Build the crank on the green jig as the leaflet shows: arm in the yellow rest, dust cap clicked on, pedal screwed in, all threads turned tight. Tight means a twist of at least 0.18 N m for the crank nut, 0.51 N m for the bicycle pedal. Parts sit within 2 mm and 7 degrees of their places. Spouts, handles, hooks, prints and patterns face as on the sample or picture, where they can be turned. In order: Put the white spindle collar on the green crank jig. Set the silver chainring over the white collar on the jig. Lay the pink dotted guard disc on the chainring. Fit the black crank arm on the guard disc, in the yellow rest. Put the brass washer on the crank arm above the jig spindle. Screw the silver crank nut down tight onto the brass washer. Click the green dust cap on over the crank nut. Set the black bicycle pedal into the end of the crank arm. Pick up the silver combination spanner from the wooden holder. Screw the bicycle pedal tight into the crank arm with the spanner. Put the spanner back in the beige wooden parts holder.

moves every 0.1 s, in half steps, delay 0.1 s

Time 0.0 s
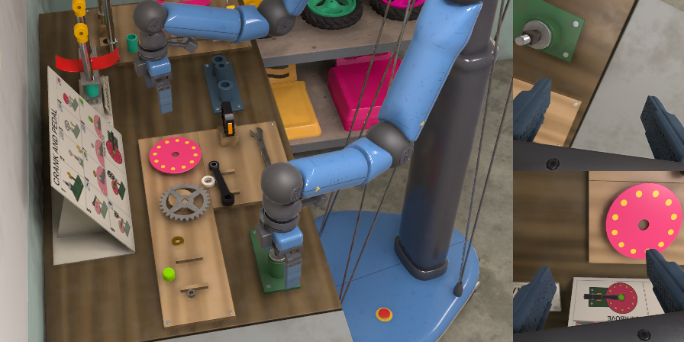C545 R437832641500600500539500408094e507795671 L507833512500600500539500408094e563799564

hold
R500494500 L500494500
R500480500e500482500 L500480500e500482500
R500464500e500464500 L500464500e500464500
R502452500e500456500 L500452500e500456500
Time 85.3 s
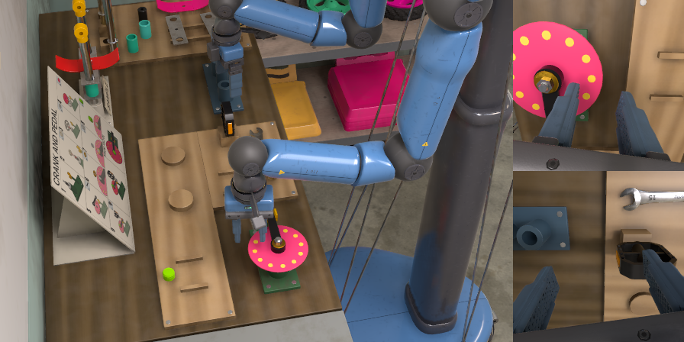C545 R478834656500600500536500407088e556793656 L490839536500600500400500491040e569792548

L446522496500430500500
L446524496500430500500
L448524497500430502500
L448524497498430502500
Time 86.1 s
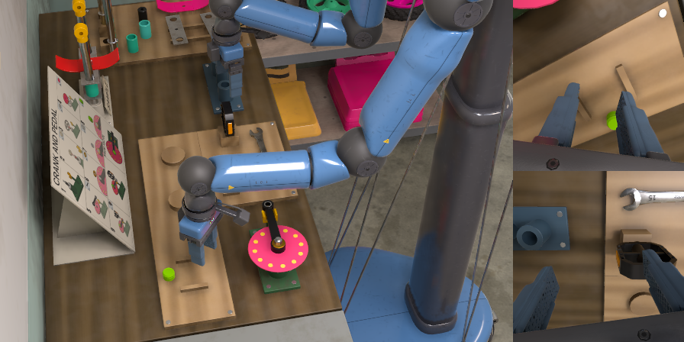C545 R478834656500600500536500407088e556793656 L466850534501600500460500408040e546787545

L446522496500430502500
L442526496500430500500
L440528495500430500500
L454522498500440502500
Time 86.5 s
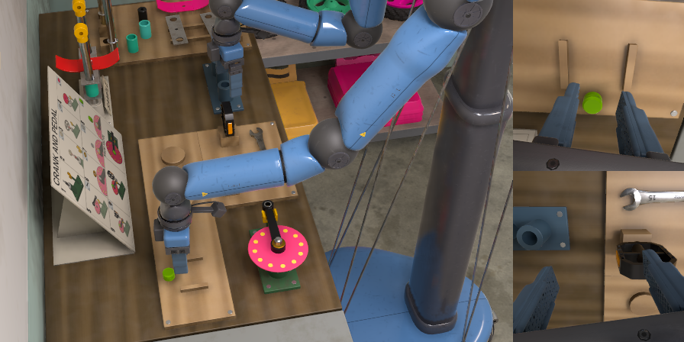C545 R478834656500600500536500407088e556793656 L453856533500600500513500401040e532779543

L472516499500454502500
L488508500500474500500
L498502500
hold
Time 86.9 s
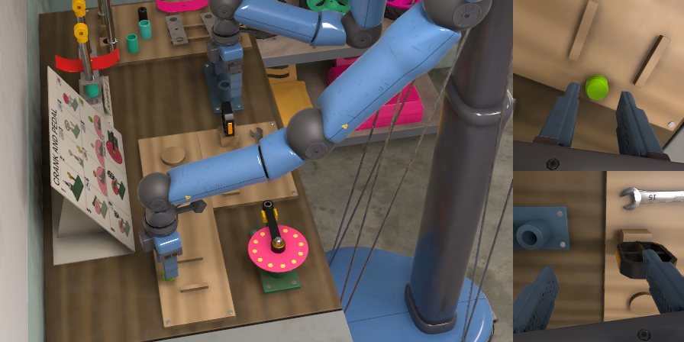C545 R478834656500600500536500407088e556793656 L447859533500600500540500408040e522772542

hold
L502518502
L499536504
L498536502
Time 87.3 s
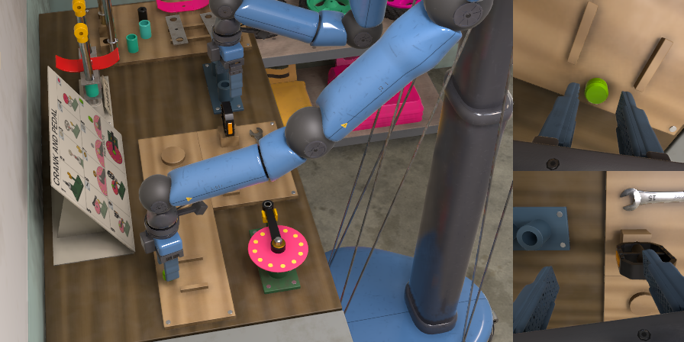C545 R478834656500600500536500407088e556793656 L448862533500600500540500408040e521771542

L498526500
L502514500
hold
hold
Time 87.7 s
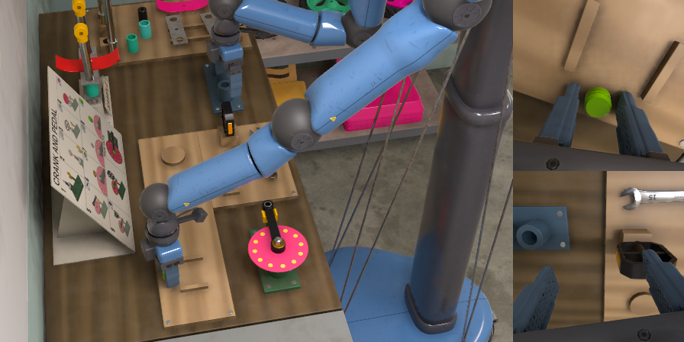C545 R478834656500600500536500407088e556793656 L448867533500600500540500408040e515765542

L500498500
hold
hold
L500500500500500500479
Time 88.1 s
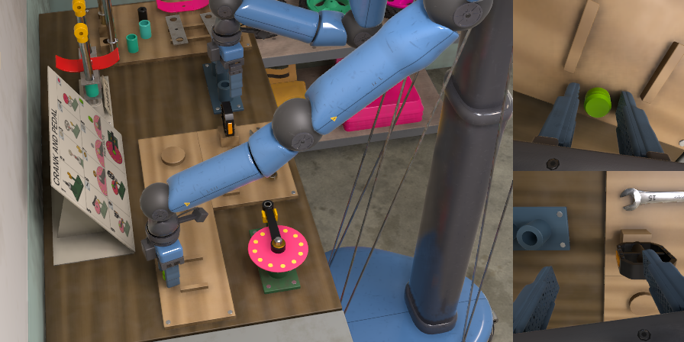C545 R478834656500600500536500407088e556793656 L448866533500600500540500408040e515765542

hold
hold
hold
hold
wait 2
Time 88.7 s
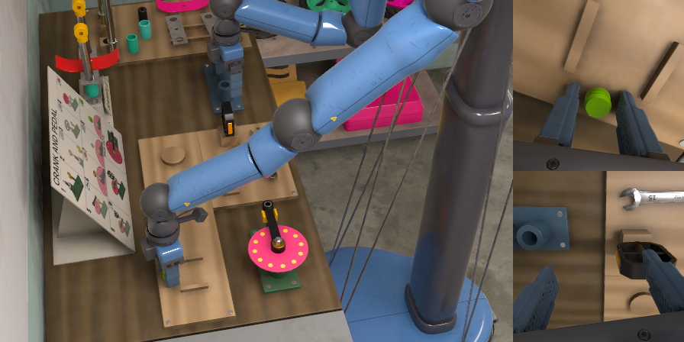C545 R478834656500600500536500407088e556793656 L448866533500600500540500408040e515765542

hold
hold
hold
L508484501500504500500
L514468500500508500490
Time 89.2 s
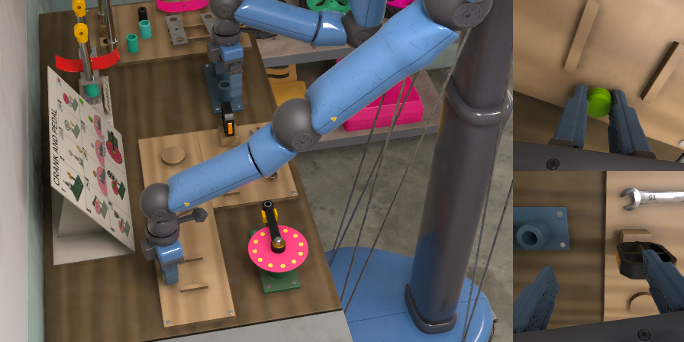C545 R478834656500600500536500407088e556793656 L448866533500600500540500408025e515765542

L522462502500510500500
L536460502500520500500
L559462502500530500500
L573460503500536500500
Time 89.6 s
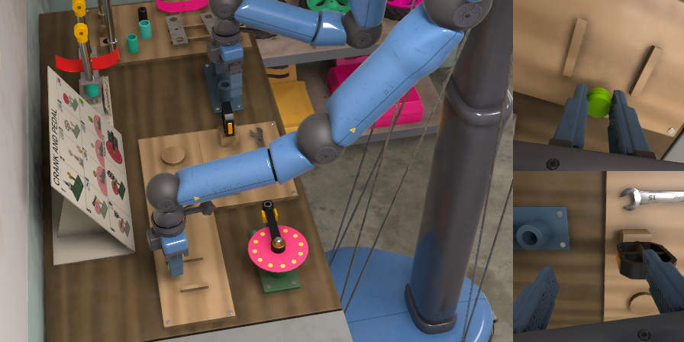C545 R478834656500600500536500407088e556793656 L452859534500600500531500405025e529777543

L582458504500544500500
L590456506500548498500
L592454506500550498500
L593454504500550498500
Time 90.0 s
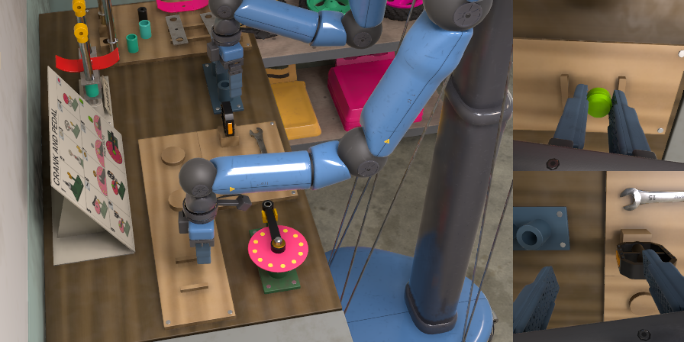C545 R478834656500600500536500407088e556793656 L470850535499600500500500400024e549788546

L593454504500550498500
L594456507500550500500
L596464507500552500500
L590474506500550498500
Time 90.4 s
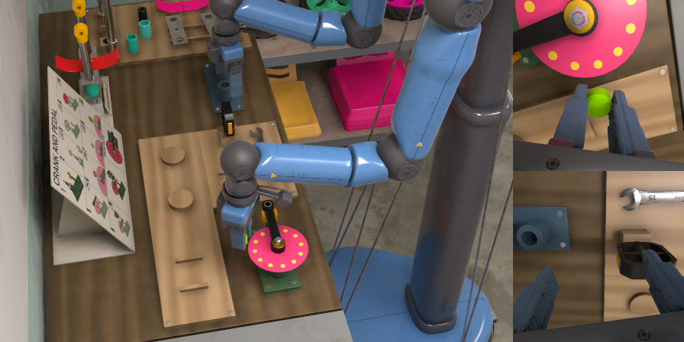C545 R478834656500600500536500407088e556793656 L490839536499600500463500407024e568792548

L573492503498540498500
L550508503498526498500
L524508502500512498500
hold
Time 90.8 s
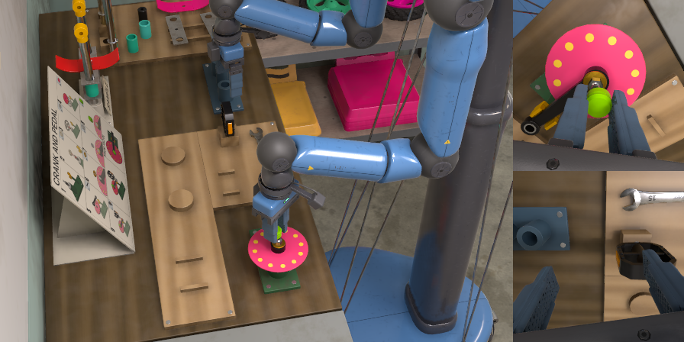C545 R478834656500600500536500407088e556793656 L506837537500600500438500422024e583793550

hold
hold
L500508500
L500514500
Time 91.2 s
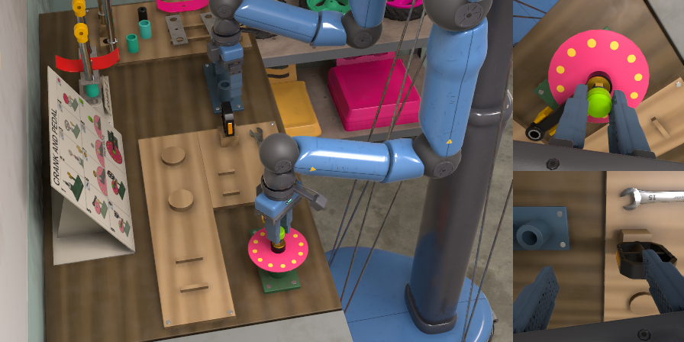C545 R478834656500600500536500407088e556793656 L506838537500600500437500423024e584793551

L500518500
L500518500500500502500
L500516500
L500512500
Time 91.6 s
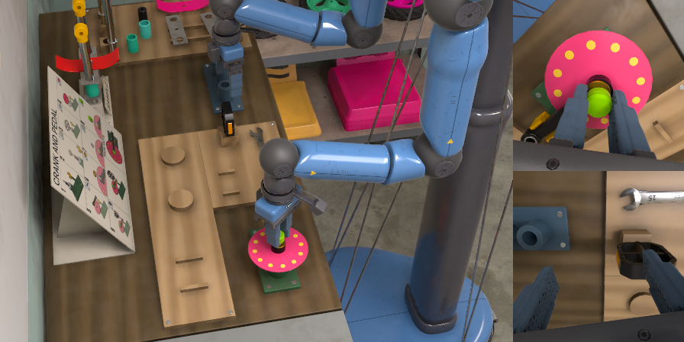C545 R478834656500600500536500407088e556793656 L506841537500600500437500423024e584793551

L500512500
L500512500
L500518500
L500522500
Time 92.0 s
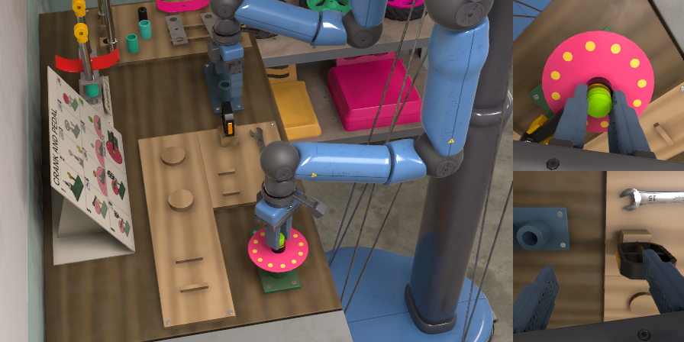C545 R478834657500600500536500407088e556793656 L506843537499600500437499423024e584793551

hold
L500520500
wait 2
L500514500
L500508500
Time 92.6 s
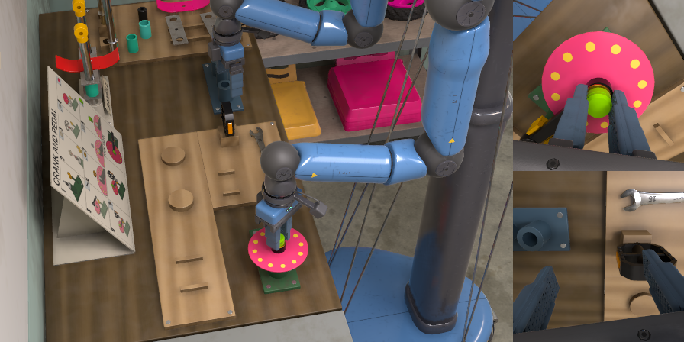C545 R478834657500600500536500407088e556793656 L506843537499600500437499423024e584793551

L500502500
L500498500
L500496500
hold
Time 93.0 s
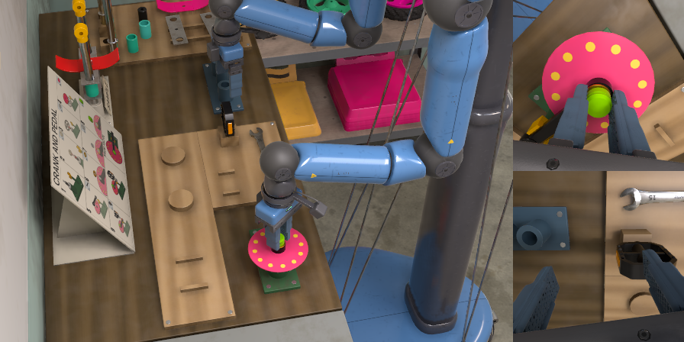C545 R478834656500600500536500407088e556793656 L506843537500600500437500423024e585793551

hold
L500498500
L500500500500500500515
hold
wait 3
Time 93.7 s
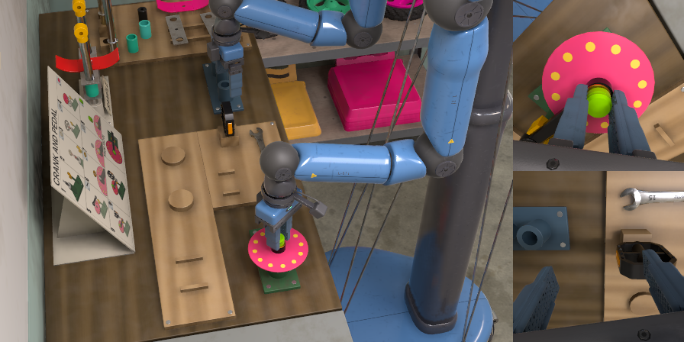C545 R478834656500600500536500407088e556793656 L506843537500600500437500423030e585793551

hold
hold
hold
R499500492500504500504 L502478498
R499500482500508500500 L506456491502504500500
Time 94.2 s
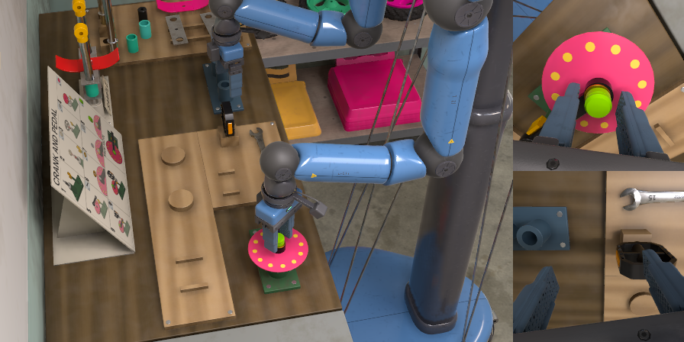C545 R478834656500600500536500407088e556793656 L506842537500600500437500423039e585793551

R499502473500508500500 L519464475508518503500
R498502467500510500500 L532484457515532507530
R497502461500512500500 L540502446526536515500
R497502459500512500500 L540512444535536520500
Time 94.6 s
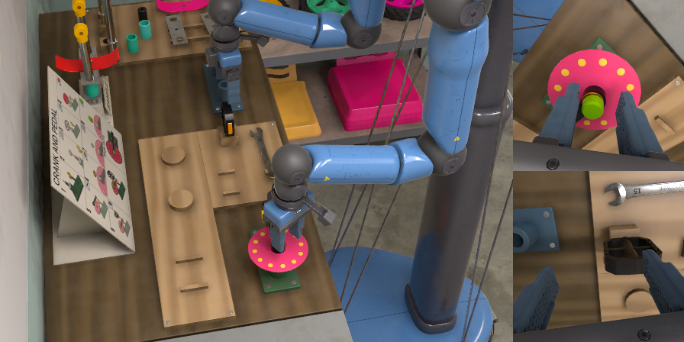C545 R478835650500600500529500404088e556793655 L511836530496600509425503434039e586793552

R498502465500512500500 L538516448536534525500
R497502471500510500500 L533514451536532527500
R498502477500508500500 L527510462529524521500
R499500484 L521506473520518516500
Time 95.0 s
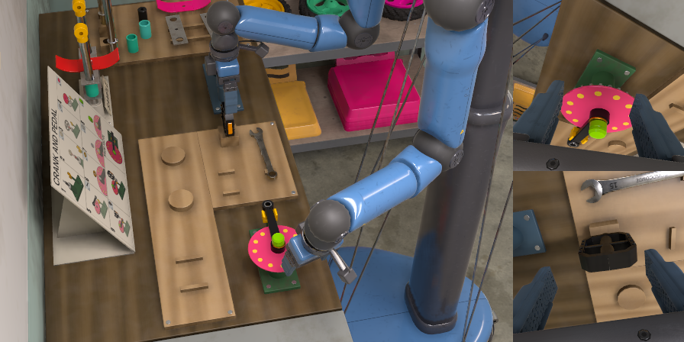C545 R477835643500600500521500402092e554793655 L519839519483591538410502455069e585793555

R499500492500502500500 L511502486508510510500
hold
L502500500
hold
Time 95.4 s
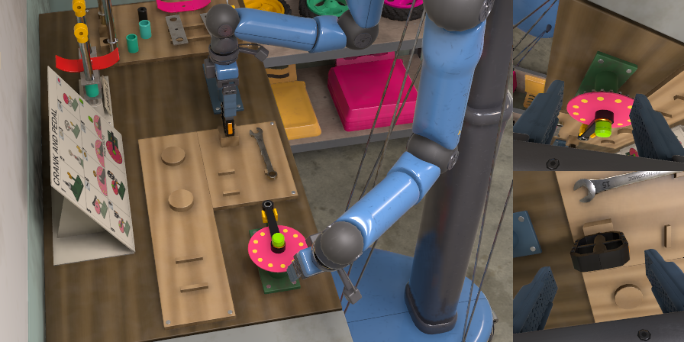C545 R477835641500600501519501402092e554793655 L521840516480587545408499461069e582793553

R500504500 L500500500
R500520498
R503540496
R503550496498500500500
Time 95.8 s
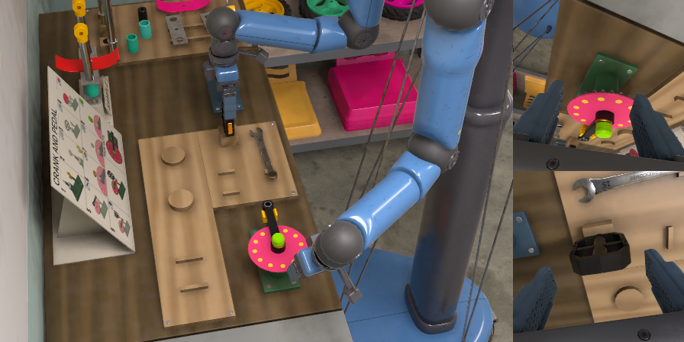C545 R477839641500600500519500402092e554793655 L521840517481587545408499461069e582793553

R502550498
R502544500
R500536502
R500520500
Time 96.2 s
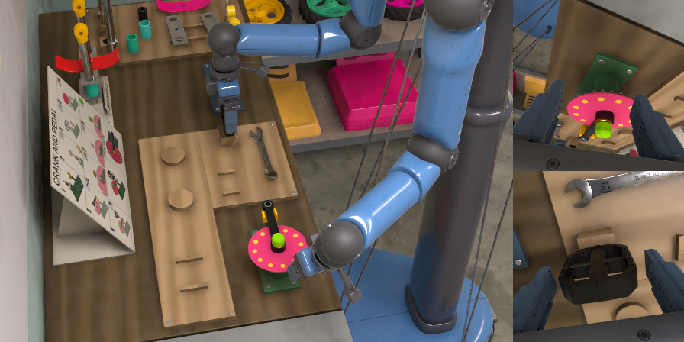C545 R477849640501600500519500402092e556793655 L521840517481587544408499461069e582793553

R500504500
hold
hold
R500500500500500500476
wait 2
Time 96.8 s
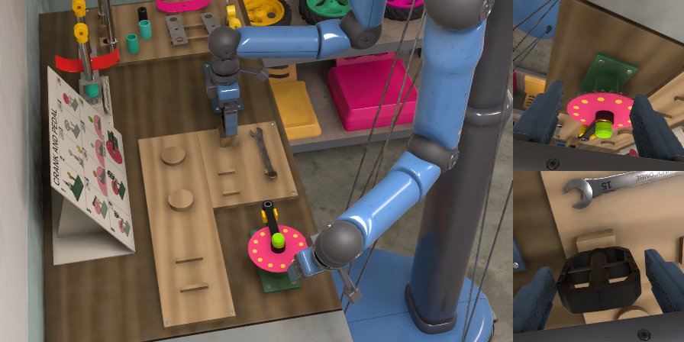C545 R477851640500600500519500402092e556793655 L521840516481587544408499461069e582793553

hold
hold
hold
hold
R500498500500500500491
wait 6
R500478500
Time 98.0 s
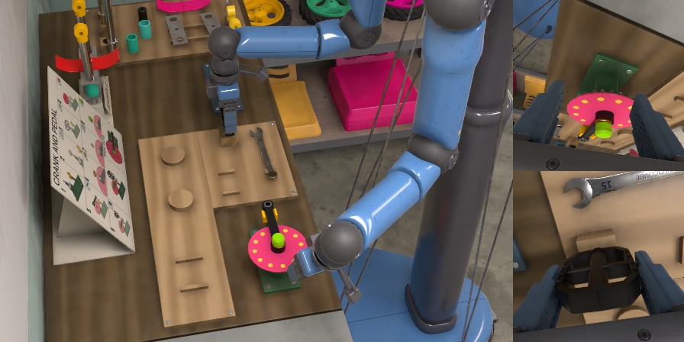C545 R477851640500600500519500402073e556793655 L521840516481587544408499461069e582793553

R500460498
R504448491500498500500
R508446475500494500500
R518456444500488500500
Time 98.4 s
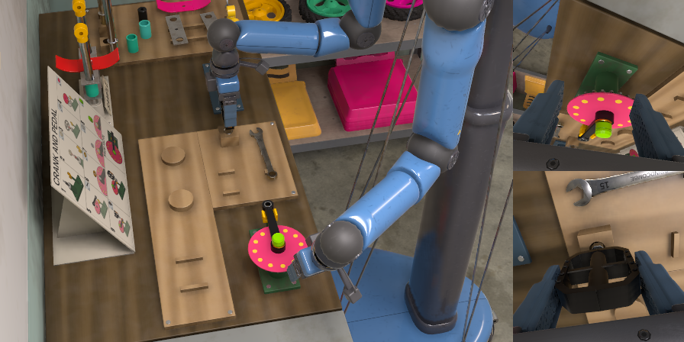C545 R477843640500600500520500402073e555793655 L521840517481587544408499461069e582793553

R526468413500482500500
R530474400500480500500
R530478398500478500500
R530480398498478500500
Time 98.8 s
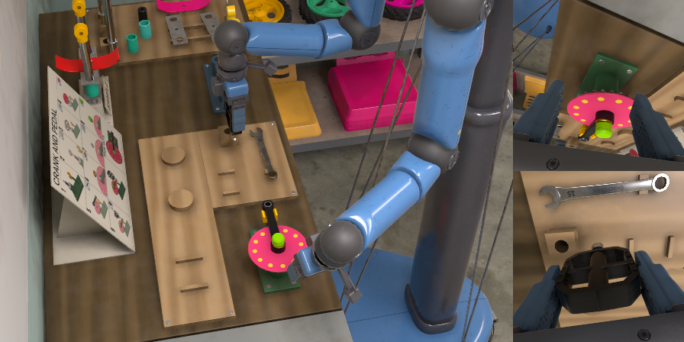C545 R482835623500600500531500405073e555793654 L521840517481587544408499461069e582793553

R530478398498478498500
R530478398498478498500
R530478398498478500500
R530478398500480500500
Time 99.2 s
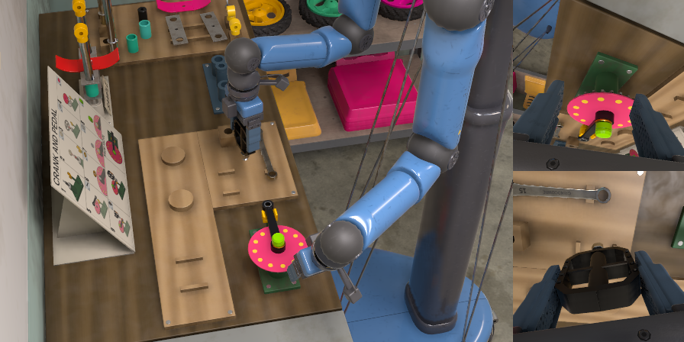C545 R489831601500600500547500412073e550792649 L521840517481587544408499461069e582793553

R530478398500480500500
R531480396498478500500
R530482400498480500500
R525490417498482500500
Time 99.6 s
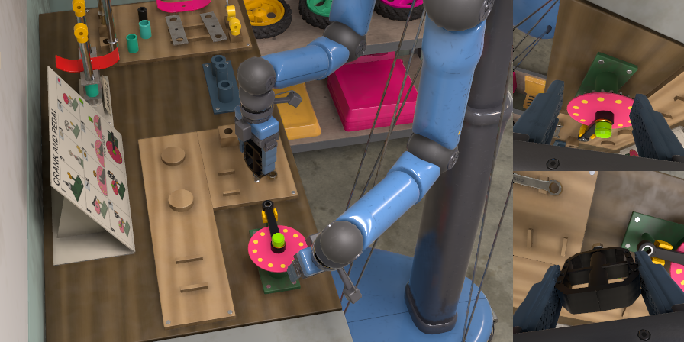C545 R496826579500600500560500420073e544790638 L521840516481587544408499461069e582793553

R519498436498486500500
R510502465500492500500
hold
hold
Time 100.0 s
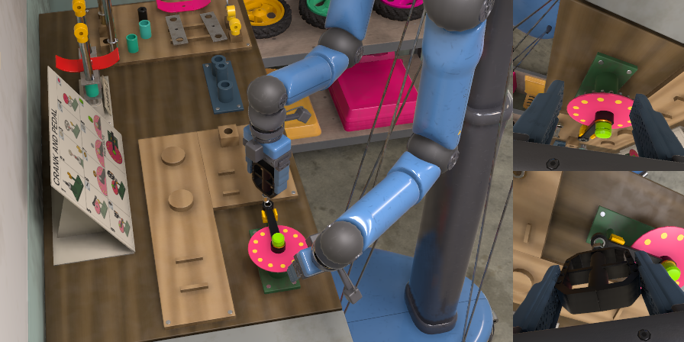C545 R501826565500600500568500427073e542788630 L521840516481587544408500461069e582793553

hold
hold
hold
R504502501
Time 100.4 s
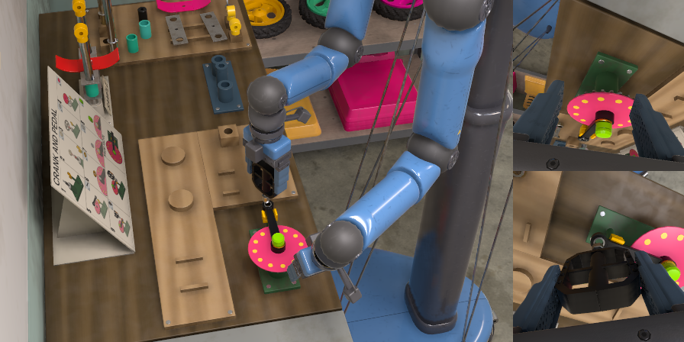C545 R500826565500600500568500427073e542788630 L521840517481587544408499461069e582793553

R506506501
R504506503
R502506502
R502508500
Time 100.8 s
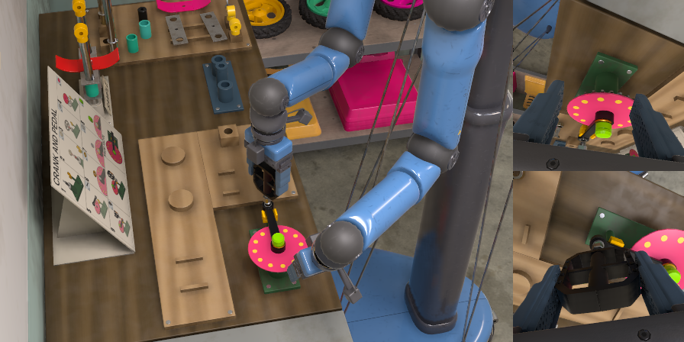C545 R501827565500600500568500427073e542788630 L521840516481587544408499461069e582793553

R502508500
R500508500
R500506500
R500504500
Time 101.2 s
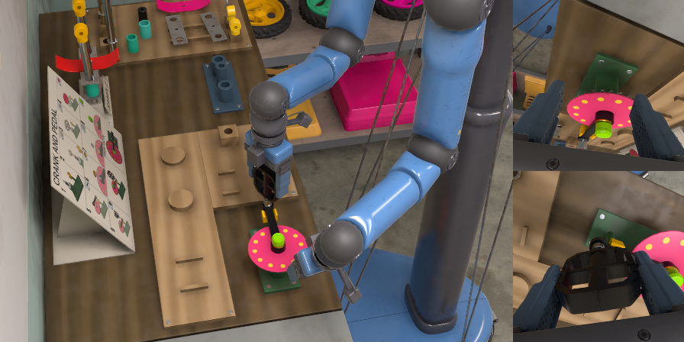C545 R501829565500600500568500427073e543788631 L521840516481587544408499461069e582793553

hold
R500500500500500500500
hold
R500502500500500500519
hold
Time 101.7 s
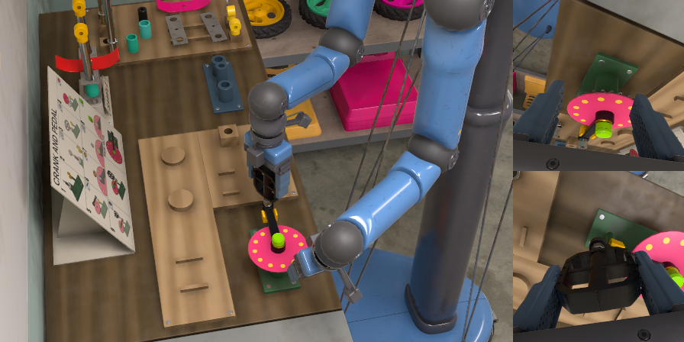C545 R501829565500600500568500427073e543788631 L521840516481587544408499461069e582793553

hold
hold
hold
hold
hold
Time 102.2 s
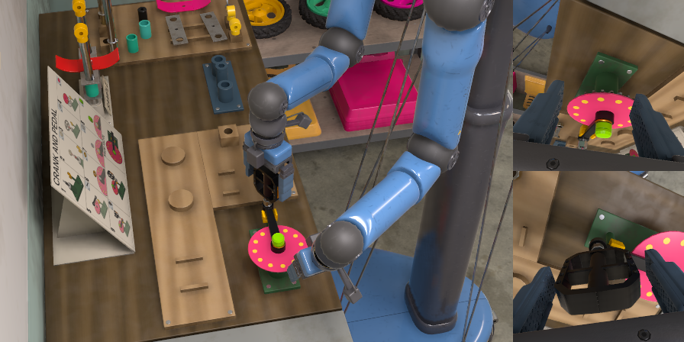C545 R501830565500600500568500427092e543788631 L521840516481587544408499461069e582793553

hold
R523504520
R542510540
R548514551500504500500
R541514556500512500460
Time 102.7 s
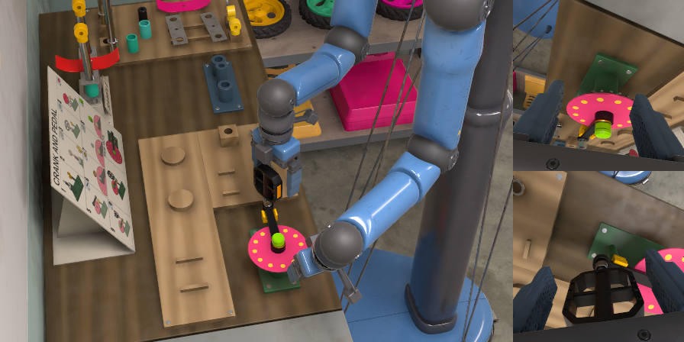C545 R507831570500600500568500426092e546790636 L521840516481587545408500461069e582793553

R522512557500536500460
R502510555500560500460
R490510555500570500500
R486512556500572500500
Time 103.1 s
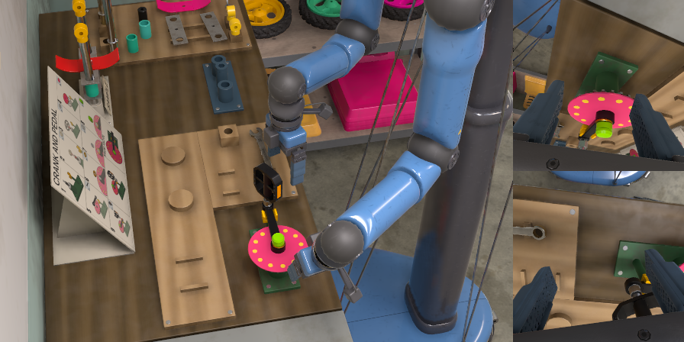C545 R510834583500600500540500409085e553793647 L521840517481587544408499461069e582793553

R486516556500572500460
R486524558502572500472
R486530558502572500500
R488536559500572500500
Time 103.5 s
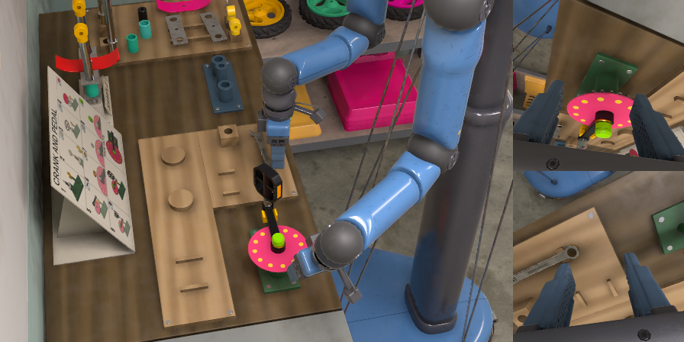C545 R507838596500600500486500401052e557793655 L521840516481587544408499461069e582793553

R486538558500572502500
R486540558500572502500
R486540556500572500500
R486540556502572500500
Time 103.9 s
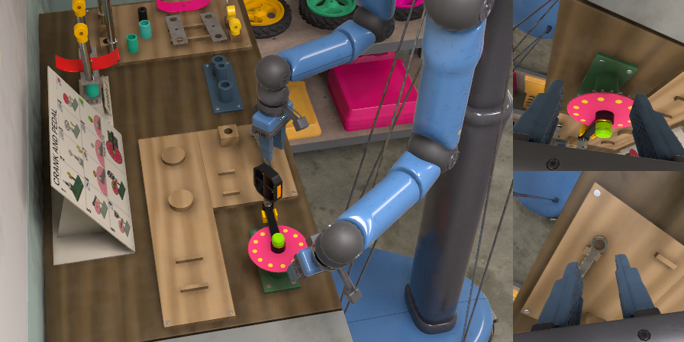C545 R504847608500600499436499423035e564793660 L521840516481587544408499461069e582793553

R486538556502570500500
R486536554500568500500
R490530545500556500500
R492522533502540502500
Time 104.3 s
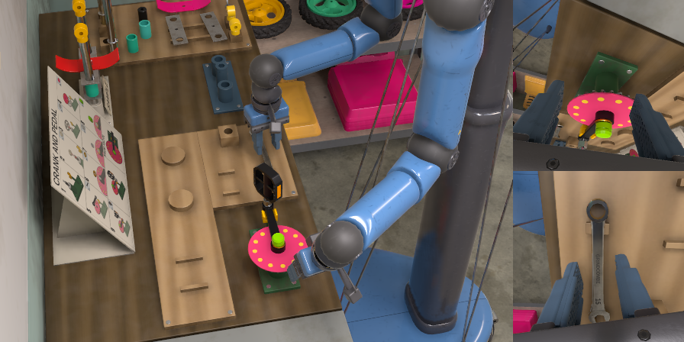C545 R501855620501600499406500465035e568792662 L521840517481587544408499461069e582793553

R497510518502522502500
hold
R500500500
hold
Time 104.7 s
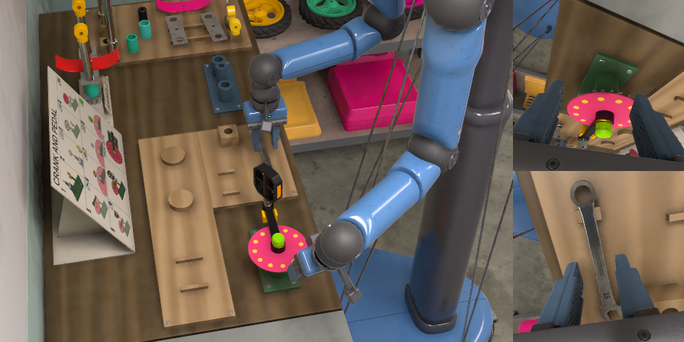C545 R500857624500600500402500479035e570792662 L521840517481587544408499461069e582793553

R500504500
R500522502
R501542506500498500500
R501544504
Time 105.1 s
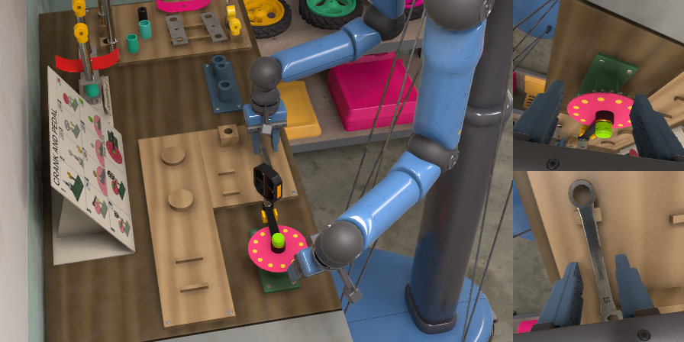C545 R500861624500600500402500479035e570792662 L521840516481587544408499461069e582793553

R500534502
R500516500
R500504500
hold
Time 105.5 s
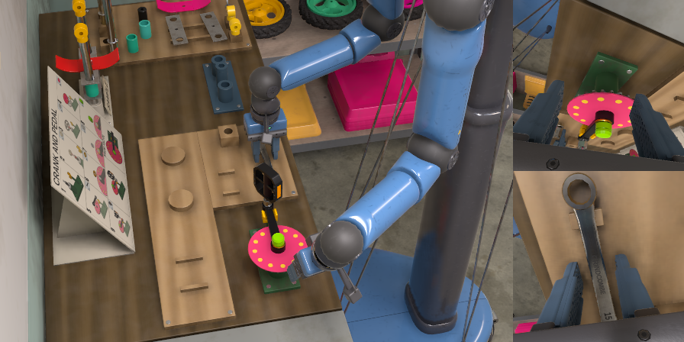C545 R500867625500600500402500478035e569792662 L521840516481587544408499461069e582793553

hold
R500500500500500500464
hold
hold
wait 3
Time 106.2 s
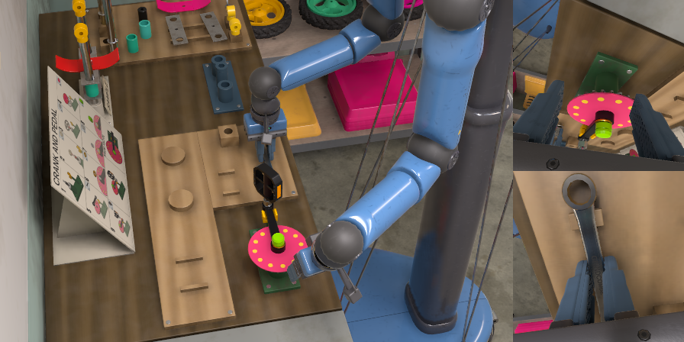C545 R500867625500600500402500478015e569792661 L521840517481587544408499461069e582793553

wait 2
R498468498
R495442493500496500500
R492446488500474498500
R488464486500452498500
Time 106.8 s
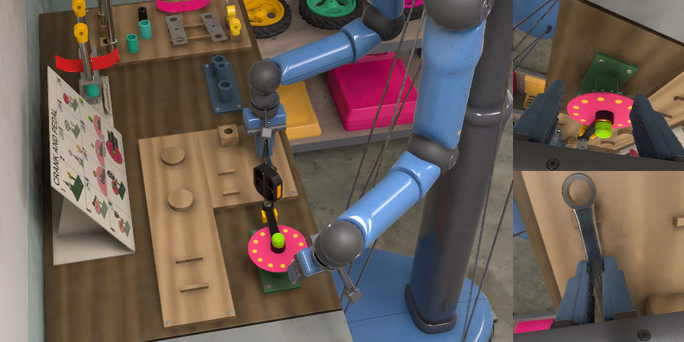C545 R499861624499600500403499477014e570792662 L521840517481587544408499461069e582793553

R485476483502438498500
R485484483502432498500
R483488481500430498500
R481490480500432498500
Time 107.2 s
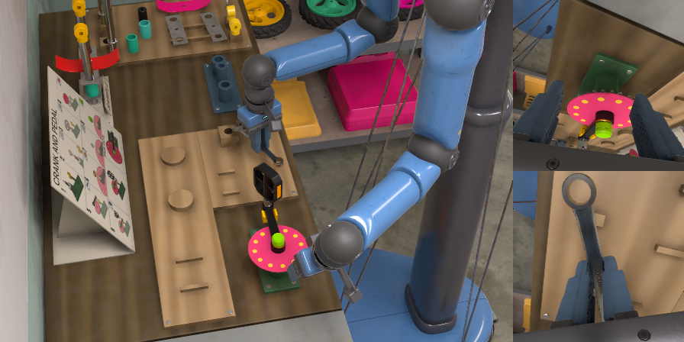C545 R496855620500600501422501438014e565793660 L521840516481587544408499461069e582793553

R481490478500432498500
R481490478500430498500
R481490478501430496500
R481490478501430496500
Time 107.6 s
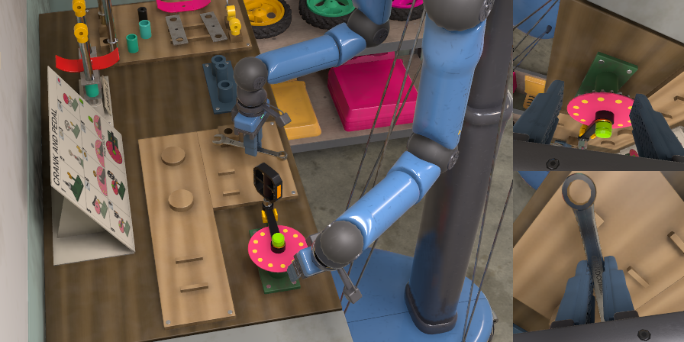C545 R492853616501600502464502407014e560793656 L521840517481587544408499461069e582793553

R481490478500430498500
R481490478500432498500
R481490478501432496500
R481490478499430496500
